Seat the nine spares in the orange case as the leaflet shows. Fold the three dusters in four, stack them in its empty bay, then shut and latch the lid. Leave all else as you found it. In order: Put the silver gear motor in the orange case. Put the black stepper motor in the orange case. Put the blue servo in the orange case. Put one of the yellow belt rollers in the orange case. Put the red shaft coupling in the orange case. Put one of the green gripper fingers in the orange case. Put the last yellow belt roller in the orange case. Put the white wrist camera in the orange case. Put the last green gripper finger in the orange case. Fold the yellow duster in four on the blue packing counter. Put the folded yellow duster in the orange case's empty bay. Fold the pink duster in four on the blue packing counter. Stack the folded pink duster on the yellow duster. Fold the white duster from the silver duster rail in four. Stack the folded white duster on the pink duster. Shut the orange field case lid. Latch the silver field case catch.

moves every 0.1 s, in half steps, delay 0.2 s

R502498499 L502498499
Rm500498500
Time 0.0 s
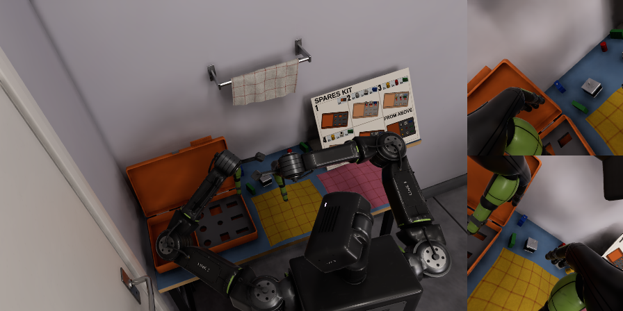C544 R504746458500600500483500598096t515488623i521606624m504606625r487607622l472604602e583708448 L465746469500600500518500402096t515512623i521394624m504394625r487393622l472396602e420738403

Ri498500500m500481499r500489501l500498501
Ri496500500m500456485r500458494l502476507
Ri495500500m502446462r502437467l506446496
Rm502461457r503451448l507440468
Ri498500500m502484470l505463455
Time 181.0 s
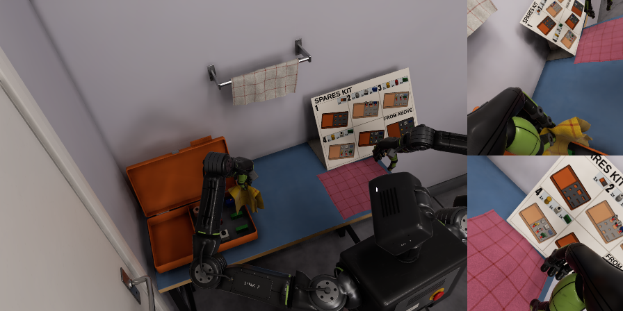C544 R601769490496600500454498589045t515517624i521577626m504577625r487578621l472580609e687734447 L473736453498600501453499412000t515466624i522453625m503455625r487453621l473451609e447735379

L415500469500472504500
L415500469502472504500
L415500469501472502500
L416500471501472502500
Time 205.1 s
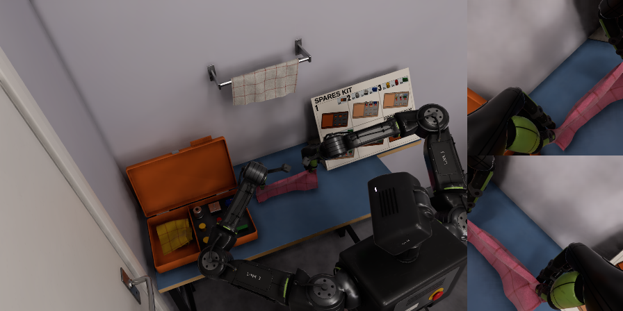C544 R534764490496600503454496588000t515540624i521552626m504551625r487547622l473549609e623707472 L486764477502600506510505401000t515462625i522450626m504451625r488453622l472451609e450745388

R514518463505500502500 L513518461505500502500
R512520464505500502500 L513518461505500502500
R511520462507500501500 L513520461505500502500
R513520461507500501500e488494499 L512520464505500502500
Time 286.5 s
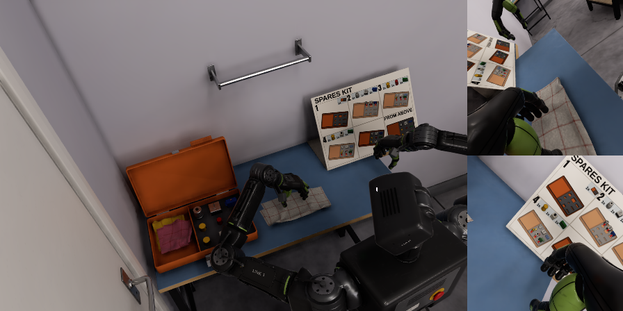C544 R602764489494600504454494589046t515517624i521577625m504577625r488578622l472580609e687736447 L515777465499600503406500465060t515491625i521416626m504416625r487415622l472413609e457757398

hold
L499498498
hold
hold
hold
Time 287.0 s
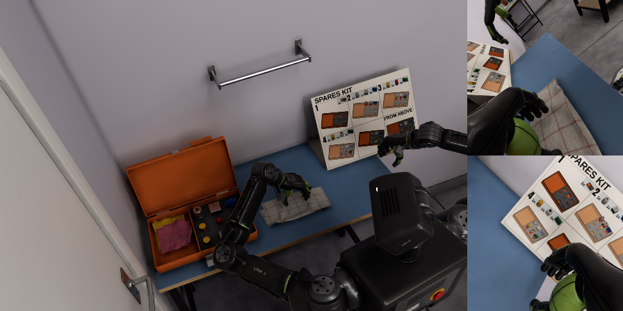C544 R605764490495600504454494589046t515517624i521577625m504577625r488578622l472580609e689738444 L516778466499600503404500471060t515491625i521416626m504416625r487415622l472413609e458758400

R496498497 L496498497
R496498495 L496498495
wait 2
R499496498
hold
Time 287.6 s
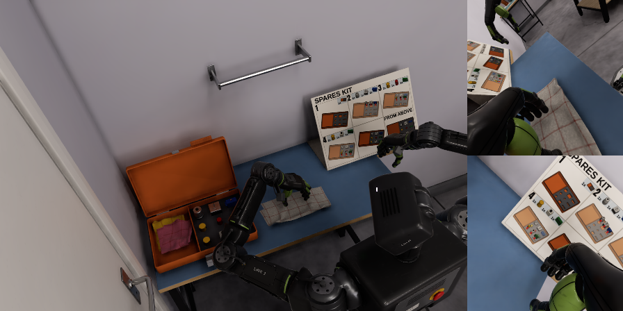C544 R605764490495600504454494589046t515517624i521577625m504577625r488578622l472580609e689738444 L515778465499600503404500471060t515491625i521416626m504416625r487415622l472413609e458758400

L499502498
L499508498
L499516498
L499522498
L498524496499500498500
L498520496
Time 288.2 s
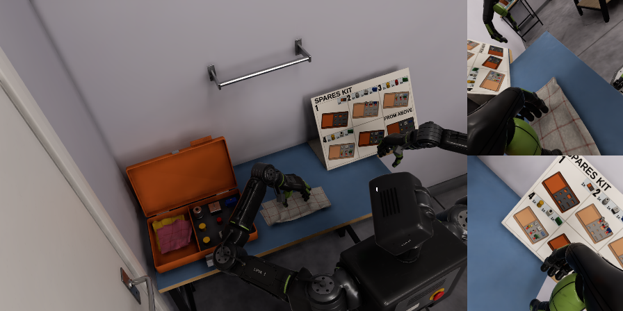C544 R605764490495600504454494589046t515517624i521577625m504577625r488578622l472580609e689738444 L515780466499600503404500471060t515491625i521416626m504416625r487415622l472413609e458759400

L497510499502500499500
hold
hold
hold
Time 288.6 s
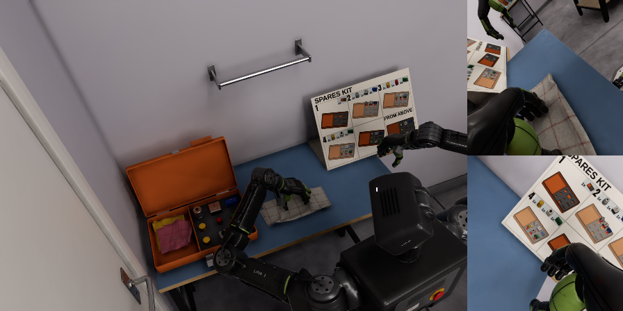C544 R605764490495600504454494589046t515517624i521577625m504577625r488578622l472580609e689738444 L515785465499600503404500471060t515491625i521416626m504416625r487415622l472413609e458762399

L501502497
L499506498
L499508498
L499508498
hold
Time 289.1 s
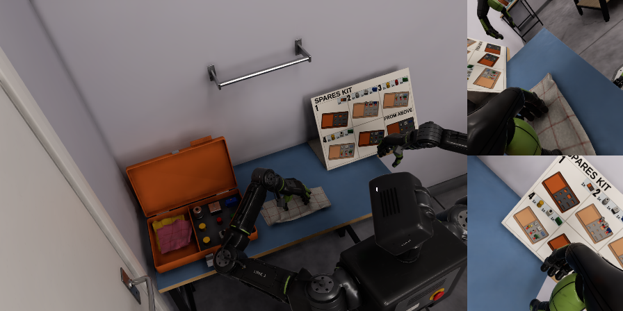C544 R605764490495600504454494589046t515517624i521577625m504577625r488578622l472580609e689738444 L515785465500600504404501471060t515491625i521416626m504416625r487415622l472413609e458762398

hold
Lt500499500
hold
Lt500494500i500506500m500506500r500506500l500506500
Lt500488500i500512500m500512500r500512500l500512500
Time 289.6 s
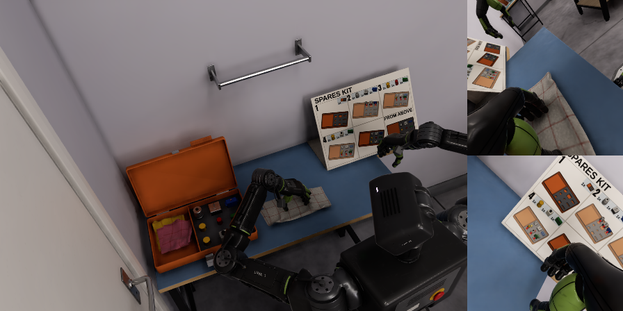C544 R605764490495600504454494589046t515517624i521577625m504577625r488578622l472580609e689738444 L515786466499600504404500471060t515491625i521416625m504416625r487415622l472413609e458762398

Lm500512500r500512500l500511500
Lt500489500i500512500m500512500r500512500l500510500
Lt501489500i500511500m500505500r500505500
Lt501489500i500506500m500505500r500506500l500504500
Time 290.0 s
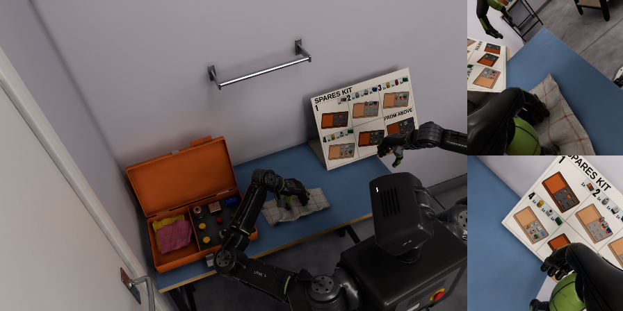C544 R605764490495600504454494589046t515517624i521577625m504577625r488578622l472580609e689738444 L516786466499600504404501471041t514483625i521426626m504428625r487427622l472425609e458762398

Lt501499499m500501500r500506500l500507500
Lt501495499i500505499m500504500r500508500l500508500
Lt501490497i500508498m500505499r500507500l500507500
Lt501489498i500508498m500505499
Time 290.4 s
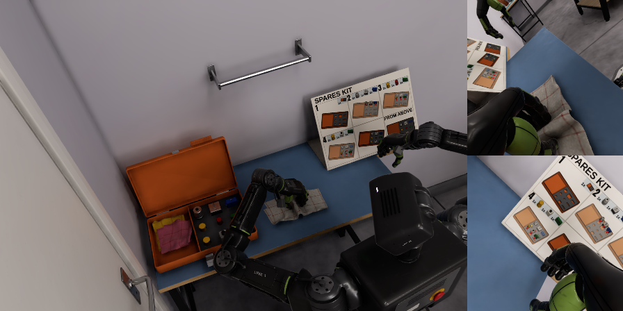C544 R605764490495600504454494589046t515517624i521577625m504577625r488578622l472580609e689738444 L516786466500600504404501471028t515476624i521433626m504433625r487436622l472433610e458762398

L496506497t501492498l500502500
Lt500496499i500503500m500502500r500501500l500502500
Lt500498500m500502500r500502500l500502500
Lt500500501l500502500
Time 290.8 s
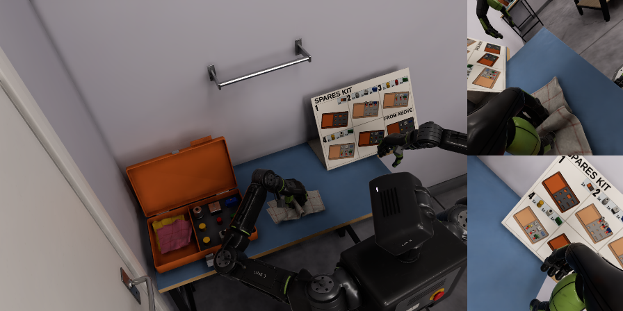C544 R605764490495600504454494589046t515517624i521577625m504577625r488578622l472580609e689738444 L516786466500600504404501471010t516465622i521441624m504439624r487441622l472439610e458763398

Lt500502501r500502500l500502500
Lt500503501i500500501r500502500l500502500
Lt499504501m500501501l500502500
Li500499501
Lr500502500l501502500
hold
Li500500501
L497504499t500496499i500502499m500502499
L497502499t501490498i500505499m500503499
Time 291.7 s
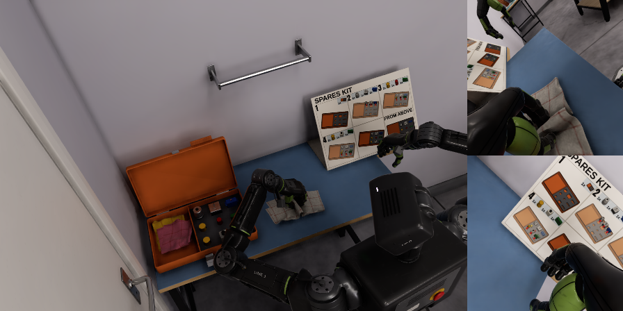C544 R605764490495600504454494589046t515517624i521577625m504577625r488578622l472580609e689738444 L516786466500600504404501471011t515468623i521442625m504441625r487446622l473444610e458763398

Lt501487497i500507498m500504499
Lt501490497m500503499r500501500l500501500
Lt501492497i500506498m500504499r500502500l500502500
Lr500503500l500502500
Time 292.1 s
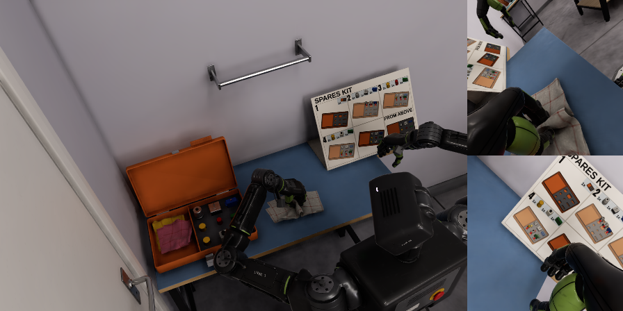C544 R605764490495600504454494589046t515517624i521577625m504577625r488578622l472580609e689738444 L515786466500600504404501471001t516461622i521446624m504444624r487446622l473444610e458763398

Lt501492497
Lt501491497l500501500
Li499506498
Lm500503499
Li499507498l500501500
L498496496
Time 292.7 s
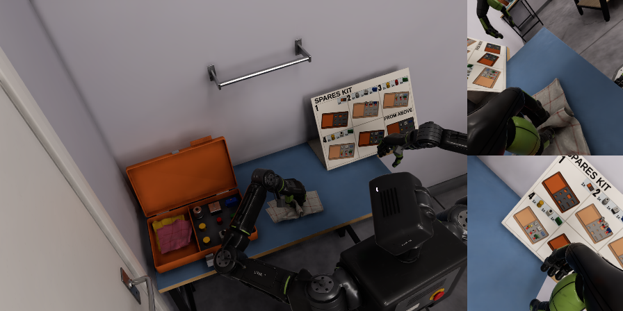C544 R605764490495600504454494589046t515517624i521577625m504577625r488578622l472580609e689738444 L515786466500600504404501471000t516461622i521446624m504446624r487449622l473447610e458763398

L499490498t501490497r500501500
L498480501
L500470500m501503499l500501500e498480505
L499468498t501489496i500508497r500501500
L499468498
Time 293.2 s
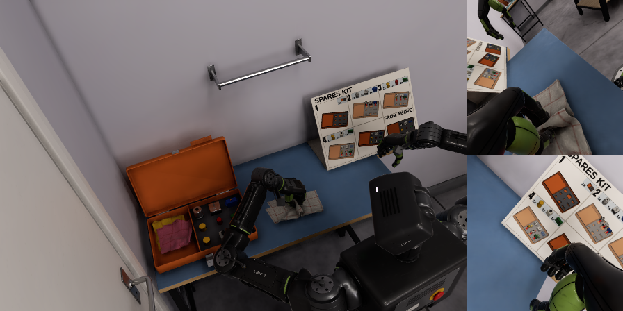C544 R605764490495600504454494589046t515517624i521577625m504577625r488578622l472580609e689738444 L515784466500600504404501471000t516461623i520446625m504447624r487450622l473448610e458762399

L500466500
L500466500
L498462501
L497456499
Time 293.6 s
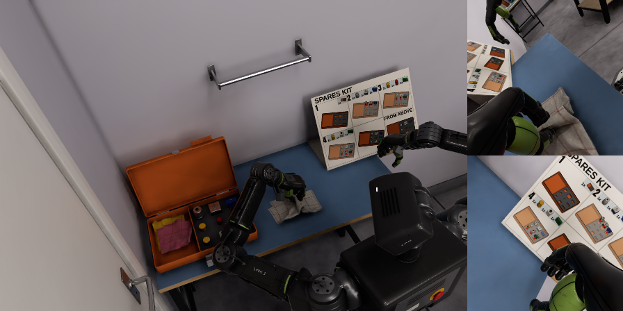C544 R605764490495600504454494589046t515517624i521577625m504577625r488578622l472580609e689738444 L515777466500600504404501471000t516461623i521446625m505447624r487451622l473449610e458758400

L499450498
L499446498
L497446499
L497446499
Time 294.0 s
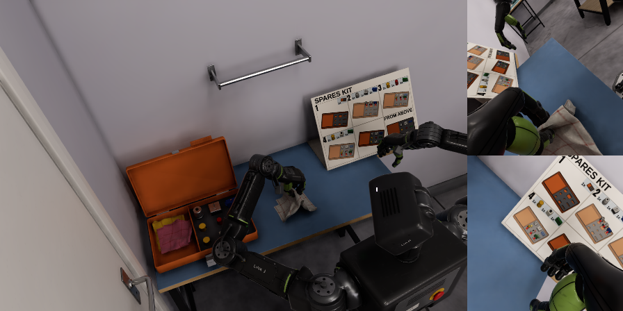C544 R605764490495600504454494589046t515517624i521577625m504577625r488578622l472580609e689738444 L515769466500600504404501471000t516461623i521446625m505447624r487451622l473449610e459753402

L495446498500494500500
L492446497500488500500
L487448495500480500500e493464494
Re501496497 L483448497498474501500e490462487
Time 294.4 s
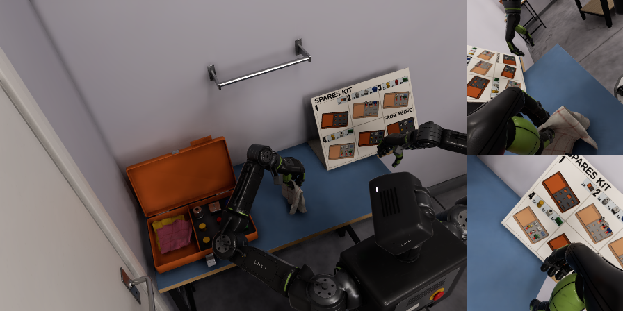C544 R605764490495600504454494589046t515517624i521577625m504577625r488578622l472580609e689738444 L515757466500600504405501470000t516461623i521446625m505447624r487451622l473449610e460747405

L480448496497470499500
L480448496497468499500
L483456497500474500500
L489466496500480500500
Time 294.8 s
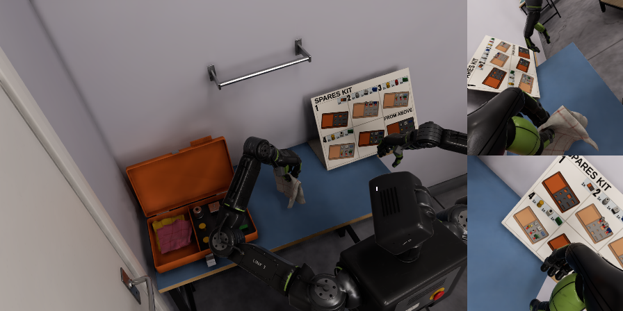C544 R605764490495600504454494589046t515517624i521577625m504577625r488578622l472580609e689737444 L512748466499600503410500456000t516461623i521446625m505447624r487451622l473449610e458740403

L495482498
L497492499500496500500
hold
L498498496
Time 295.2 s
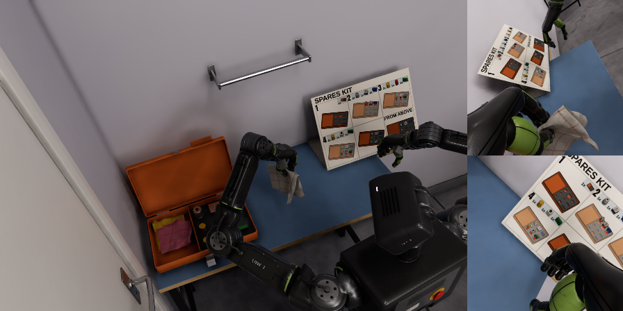C544 R605764490495600504454494589046t515517624i521577625m504577625r488578622l472580609e689738444 L509739465499600502420500440000t516461623i521446625m505447624r487451622l473449610e458735401

hold
hold
hold
hold
hold
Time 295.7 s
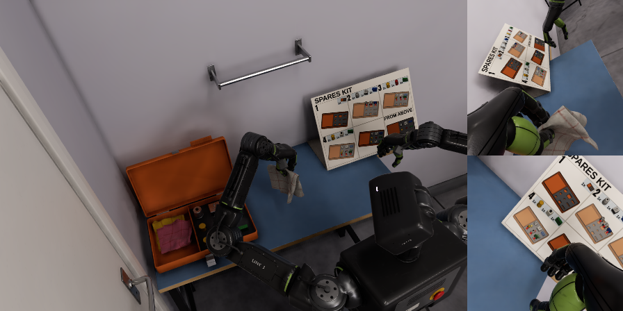C544 R605764490495600504454494589046t515517624i521577625m504577625r488578622l472580609e689738444 L509739465499600502420500440000t516461623i521446625m505447624r487451622l473449610e458735401

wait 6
L481496493500494500500
L460494485500488500500
L436492477499480498500
L420490471499474498500
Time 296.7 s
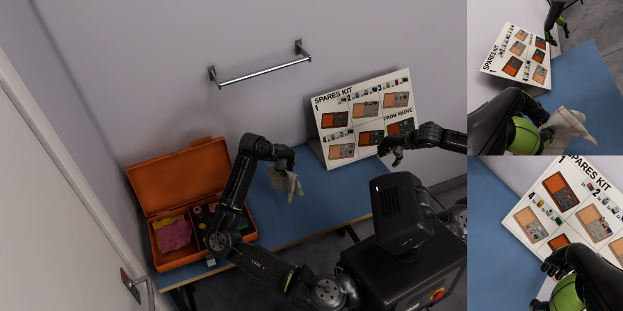C544 R605764490495600503454494589046t515517624i521577625m504577625r488578622l472580609e689738444 L507739465499600501422500438000t516461623i521446625m505447624r487451622l473449610e457735400

L413488470500472500500
L413488470500472500500
L414490472499472498500e476498445
L414492472499472498500e479498446
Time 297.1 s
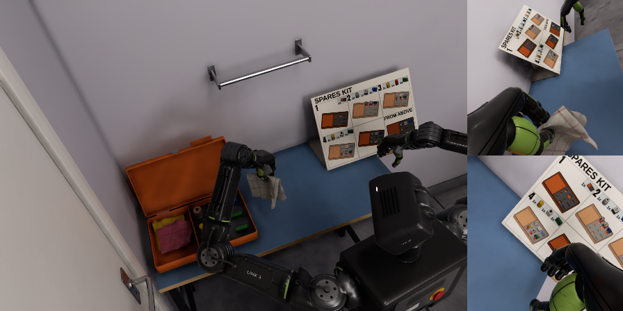C544 R605764490495600504454494589046t515517624i521577625m504577625r488578622l472580609e689738444 L490737459500600501435501424000t516461623i521446625m505447624r487451622l473449610e451736390

L413494470500472500500e482498447
L415496469499472503500
L414498472499470503500
L415498474499470503500
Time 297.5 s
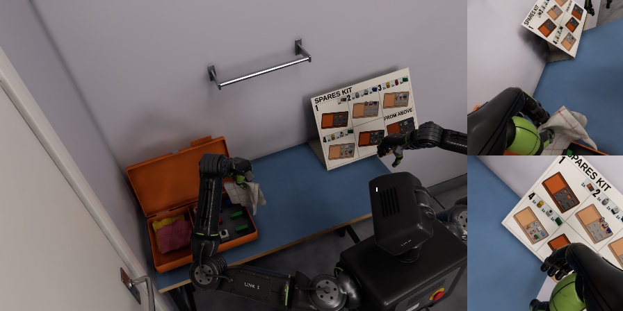C544 R605764490495600504454494589046t515517624i521577625m504577625r488578622l472580609e689738444 L472736453500600501452501412000t516461623i521446625m505447624r487451622l473449610e447736378

L414500472499472503500
L416500471500472504500
L414500472502470504500
L414500472501472502500
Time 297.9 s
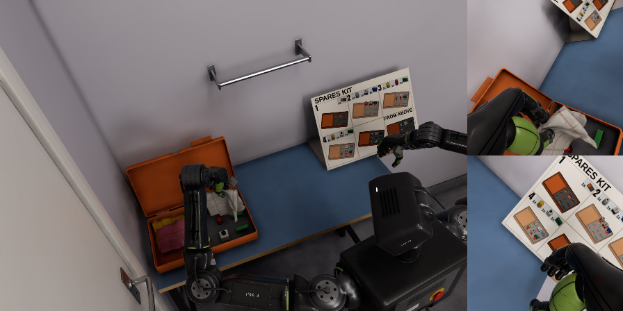C544 R605764490495600504454494589046t515517624i521577625m504577625r488578622l472580609e689738444 L456736447499600500470500405000t515461623i521446625m505447624r487451622l473449610e444736369

L414500472499472503500
L417502473499472503500e498494477
L420504475499474503500e500496476
L425508476500476504500
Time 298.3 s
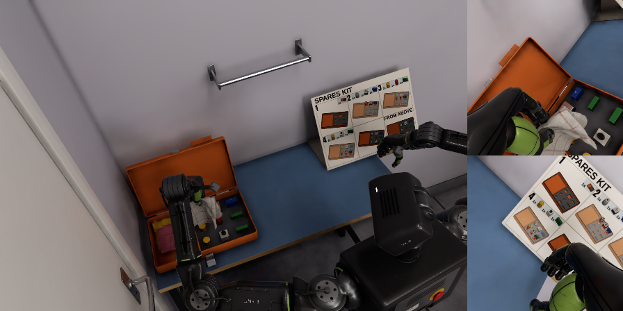C544 R604764490495600504454494589046t515517624i521577625m504577625r488578622l472580609e689738444 L435736440498600500494500400000t515461623i521446625m505447624r487451622l473449610e443737362

L432516481500482504500
L437522483499486503500
L440524484499486503500
L444522484499488503500
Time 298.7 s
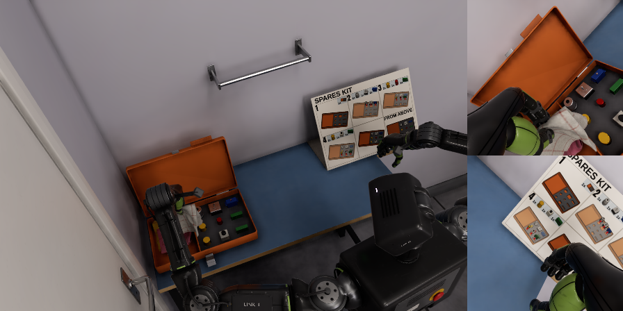C544 R605764490495600504454494589046t515517624i521577625m504577625r488578622l472580609e689738444 L419739435496600499510499400000t515461623i521446625m505447624r487451622l473449610e443737358

L455518488501490502500
L467512491501492502500
L482504495
L495500498
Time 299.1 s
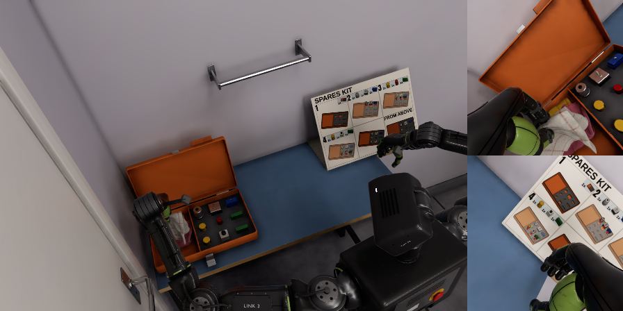C544 R604764490495600504454494589046t515517624i521577625m504577625r488578622l472580609e689738444 L408744432496600499518499402000t515461623i521446625m505447624r487451622l473449610e443738357

hold
hold
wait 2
L504498500
hold
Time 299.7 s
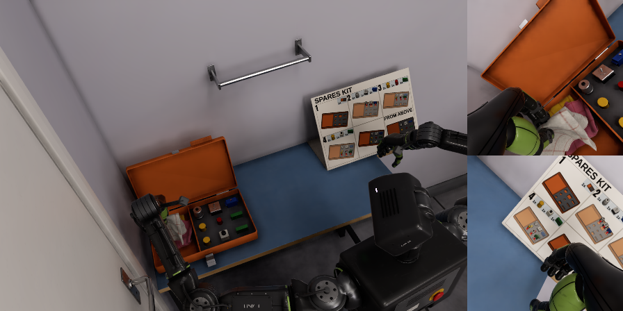C544 R604764490495600504454494589046t515517624i521577625m504577625r488578622l472580609e689738444 L406745432495600499519500402000t515461623i521446625m505447624r487451622l473449610e443738357

L503498501
hold
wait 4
L503506496
L506518493
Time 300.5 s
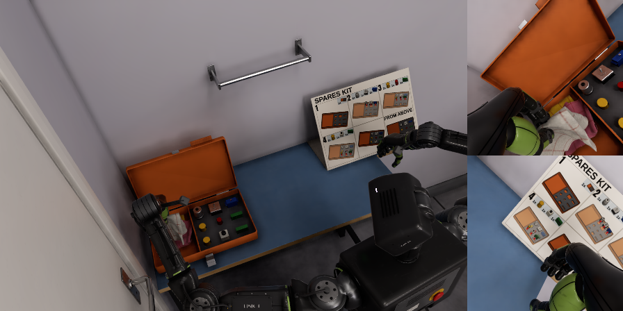C544 R604764490495600504454494589046t515517624i521577625m504577625r488578622l472580609e689738444 L406745432495600499519500402000t515461623i521446625m505447624r487451622l473449610e443738357

L508532489499498498500
L509540487501498497500
L509544487501498497500
L508540489
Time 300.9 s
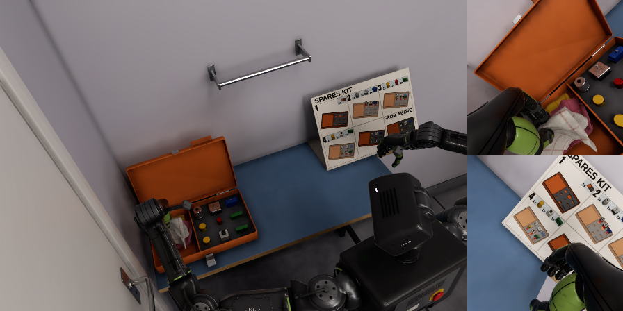C544 R604764490495600504454494589046t515517624i521577625m504577625r488578622l472580609e689738444 L407750431496600498520499402000t515461623i521446625m505447624r487451622l473449610e443740354

L504528500499498498500
L499516512
L494512525496498497500
L491514533494498496500
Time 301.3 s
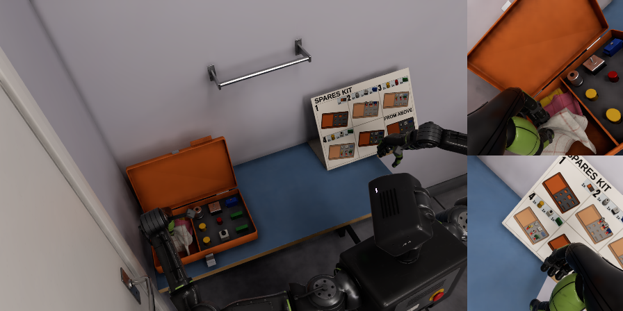C544 R604763490495600504454494589046t515517624i521577625m504577625r488578622l472580609e689738444 L409758430497600498521499402000t515461623i521446625m505447624r487451622l473449610e443743348

L490514536494498496500e499496545
Re501496497 L490516536e500494538
L491518533497498499500
L492520530
